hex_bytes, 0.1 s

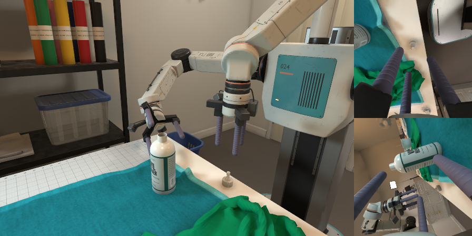R -45 305 645, 26 17 -95, -52 85 1, 116. L 159 292 574, 0 100 0, 84 0 55, 62. Camera 427, 0 34 94, 100 -1 0

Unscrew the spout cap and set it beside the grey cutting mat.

done
